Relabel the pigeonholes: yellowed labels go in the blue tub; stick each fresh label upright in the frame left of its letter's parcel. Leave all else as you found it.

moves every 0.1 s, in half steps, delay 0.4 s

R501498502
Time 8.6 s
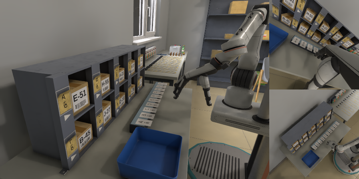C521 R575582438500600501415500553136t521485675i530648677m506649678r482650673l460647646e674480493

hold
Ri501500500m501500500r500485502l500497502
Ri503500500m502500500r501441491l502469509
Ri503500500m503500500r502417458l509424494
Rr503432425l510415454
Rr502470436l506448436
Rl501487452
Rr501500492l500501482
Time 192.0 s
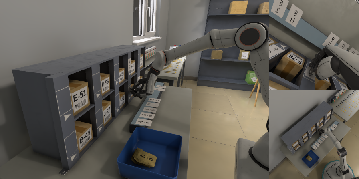C521 R501596497415542532537591482001t522554677i534575678m509577679r486557591l470556583e613504412

R500500500
R498500501
R496500502
R496500500
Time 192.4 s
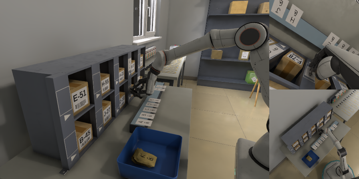C521 R501596497415542532537591482000t522554677i534574678m509577679r486557591l470556583e613504412

R494500501
R492500502
R492500502
R490500503
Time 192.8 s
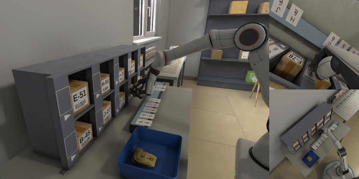C521 R501596498415541532537591482000t522555676i534574678m509577678r486557591l470556583e612505412

hold
hold
hold
R498504501
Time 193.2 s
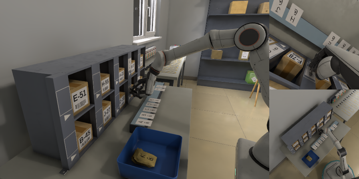C521 R500596498415541532537591482000t522556676i534575678m509577679r486557591l470556583e612505412

R502504499499498498500
R505502497497498495500
R509500496496500491500
R511496495496500487500
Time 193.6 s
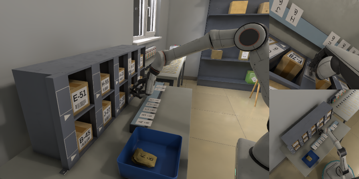C521 R500596498415541532537591482000t522556676i534575678m509578679r486557591l470556583e612505412

R511492495494500483500
R509490496492500484500
R509490496493500486500
R511488495497500488500
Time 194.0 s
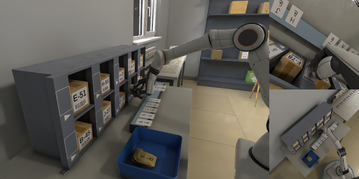C521 R502597497417547531543588480000t522555676i534573678m509576678r486557591l470556583e612505412

R513490494497500490500
R513492496498500496500
R513492496501500502500
R515492495503500505500
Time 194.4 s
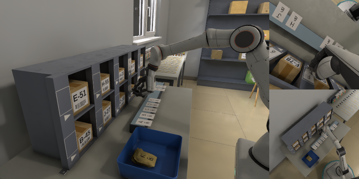C521 R504595496423557529552582477000t522555676i534573678m509576678r486557591l470556583e610507414

R515492495503500507500
R510494497
R504496498499500503500
hold
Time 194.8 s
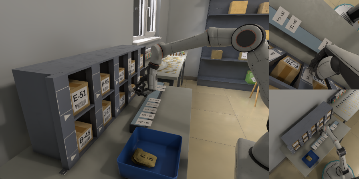C521 R507594495423557529552582477000t522555676i534573678m509576678r486557591l470556583e612505412

hold
hold
R509492496507500514500
R516488492511500528500
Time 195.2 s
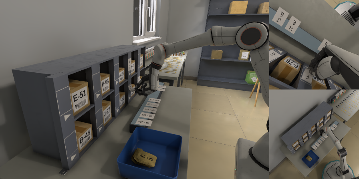C521 R508593495422555529550583477000t522555676i534573678m509576678r486557591l470556583e613504411

R526482490514500533500
R527482491514500533500
R525482492513500532500
R522484494511500528500
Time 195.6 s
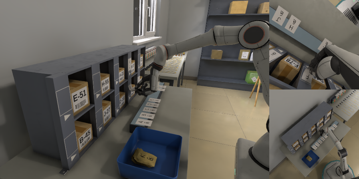C521 R509592494416546531541589480000t522555676i534573678m509576678r486557591l470556583e618501408

R517486494510500526500
R513488496509500522500
R510488497509500518500
R508488498508500516500
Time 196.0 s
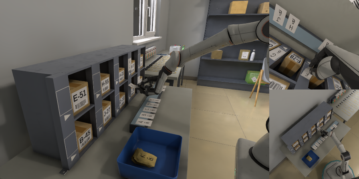C521 R513587493408522534519598488000t522555676i534573678m509576678r486557591l470556583e627496401

R505488497507500519500
R505488497509500522500
R504486498509500522500
R504488500507500514500
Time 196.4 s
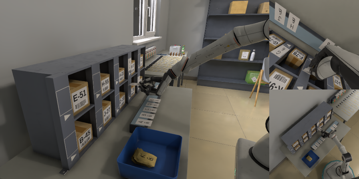C521 R515584493406505535504600494000t522555676i534573678m509576678r486557591l470556583e630495399

R503494501503500507500
R502496499
hold
hold
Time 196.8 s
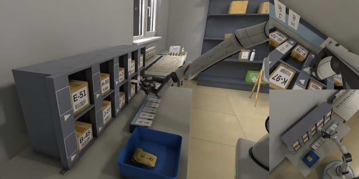C521 R515580492407490535489599500000t522555676i534573678m509576678r486557591l470556583e631495399

R500500500
R491504504
R484510508499500498500
R485510505497500493500
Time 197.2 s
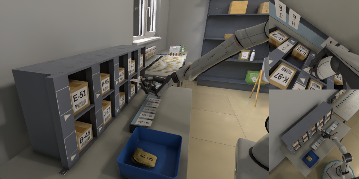C521 R515580492407488535488599500000t522555676i534573678m509576678r486557591l470556583e631495399

R492508502496500487500
R494506501494500483500
R495506503492500484500
R495504503492500484500
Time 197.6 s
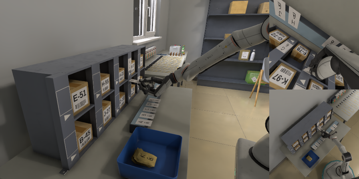C521 R512582494407491535490600499000t522555676i534573678m509576678r486557591l470556583e629496401

R496506502494500483500
R496508502494500483500
R496510500491500482500
R494510501490500478500
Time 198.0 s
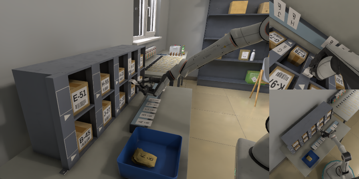C521 R511585494406505535503600494000t522555676i534573678m509576678r486557591l470556583e628496402

R494512501490500474500
R493512503489500472500
R493512503487500468500
R492508502488500466500
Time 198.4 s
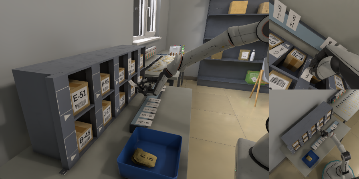C521 R510588494408520534518598489000t522555676i534573678m509576678r486557591l470556583e625497403

R492506502489500468500
R490504503490500474500
R488502503492502484500
R487502504496502491500
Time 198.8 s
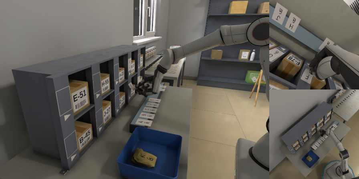C521 R509592495416545531540589481000t522555676i534573678m509576678r486557591l470556583e618501408

R487502504497500495500
R487504504
R488504503503500505500
R490506503505500511500
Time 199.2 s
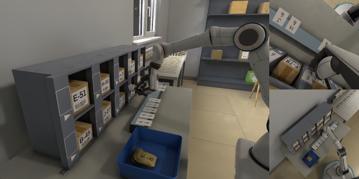C521 R507594496424558529553581476000t522555676i534573678m509576678r486557591l470556583e611506413

R492508502505498515500
R492508502506498517500
R494508501506500517500
R496506502508500516500
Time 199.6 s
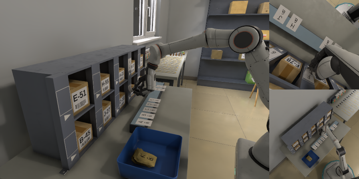C521 R504595497423556529551583477000t522555676i534573678m509576678r486557591l470556583e609507414

R498504501505500511500
R500500500503500505500
R502498499502500504500
hold
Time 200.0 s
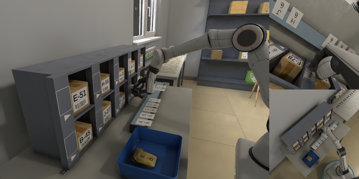C521 R501597498416545531541589481000t522555676i534573678m509576678r486557591l470556583e612505412

hold
hold
hold
hold
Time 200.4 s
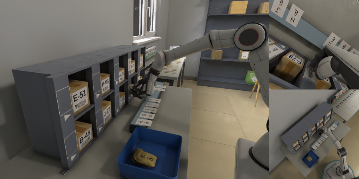C521 R501597498415542532538591482000t522555677i534574678m509576678r486557591l470556583e613505412

R504496498
hold
hold
hold
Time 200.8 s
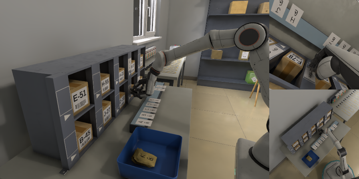C521 R501597498415542532538591482000t522555677i534573678m509576678r486557591l470556583e613505412

R500498500
R498496501
R496496502
R496496500
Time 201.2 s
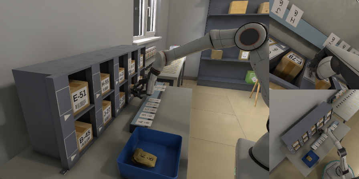C521 R501597498415542532538591482000t522555677i534573678m509576678r486557591l470556583e613505412

R496496500
R494496501
R494496501i500499500
R492498502
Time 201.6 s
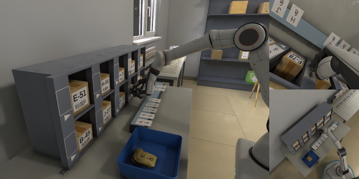C521 R501596498415542532538591482000t522555676i534574678m509576678r486557591l470556583e612505412

hold
hold
hold
R492500502i500499500
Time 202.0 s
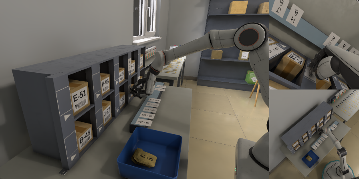C521 R500596498415542532538591482000t522556676i534574678m509576678r486557591l470556583e612505412

R490500503i500499500m500499500
R490502503i500501500m500501500
R490504503t500497500i500502500m500502500
R492506502t500496500i500503500m500503500
R494508501t500495501i500503500m500503500
R496508500496498497500t500487502i500513501m500509500r500500501l500500501
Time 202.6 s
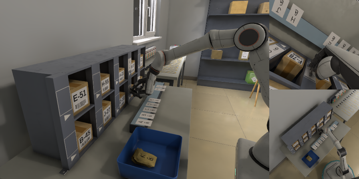C521 R500596498415542532538591482000t522557676i534575679m509577678r486557591l470556583e612505412

R495506498497498493500t500479501i500519500m500513500r500500502
R496504497495500489500t499476501i499521499m500511500
R499504498493500486500t498474502i499516498l501500501
R500498500491498478500t497473503i500513499
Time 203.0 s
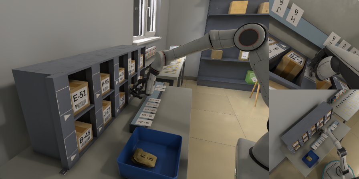C521 R500597498415542532538591481005t522554675i534579678m509582678r486557591l469556583e612505413

R496490502491498471500t498485503i500510500m500499500r500500501
R496492502492500479500t498494503i501505502m500500499r500500499l500500499
Rt498496503i501504502
Rt499497502i501497501
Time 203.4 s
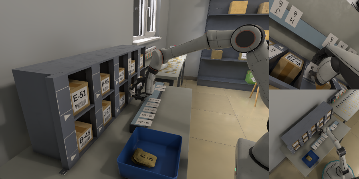C521 R501598497420553529548585478030t523543674i532596676m509593678r486557593l470556584e609508414

Rr500501499l501500499
hold
R496502500495500503500m500499500
R497500499489500505500
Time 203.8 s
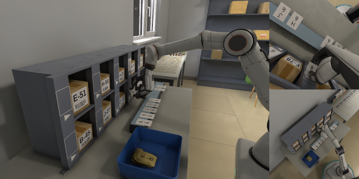C521 R502597497426561528555579475031t522544675i533601678m509593677r486557592l469556583e606510416

R498500501488500503500
R498500501487498504500
R498498501487498506500
R496498502489500505500
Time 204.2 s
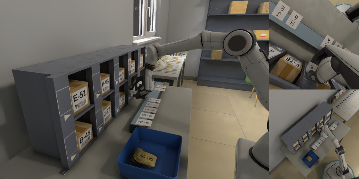C521 R502597497424560526554579472030t522545675i534599678m509592677r486557592l470556583e606511417

R496498500493500503500
R497500499
hold
hold
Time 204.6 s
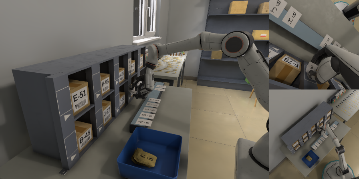C521 R502597497423560520551578464029t522545675i534599678m509592677r486557592l470556583e605513420

hold
R496496500
R496494500
R496492500
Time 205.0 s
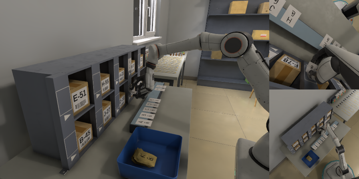C521 R502597497422560519551578463029t522545675i534599678m509592677r486557592l470556583e605513421

R496490502
R498490501500498500500
R498492501
R497494499
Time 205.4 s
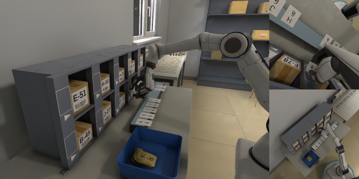C521 R501596497422560519551578463028t522546675i534599678m509592677r486557592l470556583e605513421

hold
hold
hold
R496494502
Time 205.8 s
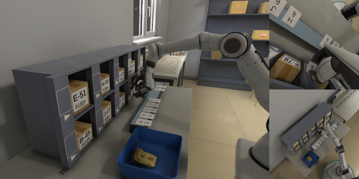C521 R501595497422560519551578463028t522546675i534599678m509592677r486557592l470556583e605513421

hold
R497492499
R497492499500502500500
R495494498500508500500
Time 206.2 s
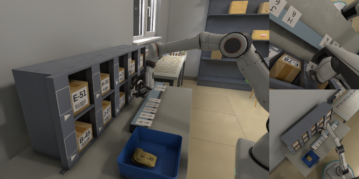C521 R501595497422560519551578463028t522547674i534599678m509592677r486557592l470556583e605513421

R493496495501514502500
R490498494501516502500
R490498494500518500500
R491498495500518500500
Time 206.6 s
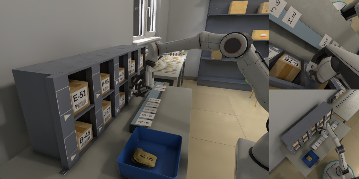C521 R501594497423561521551577462027t522547674i534599678m509592677r486557592l470556583e605513421

R491498495500516500500
R492498497m500501500
R493498499500504500500
hold
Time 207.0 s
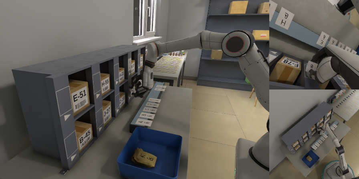C521 R500594497427560531545578455026t522548674i534599678m509592677r486557592l470556583e605511418

hold
hold
R494496501497498493500
R494494501494498483500
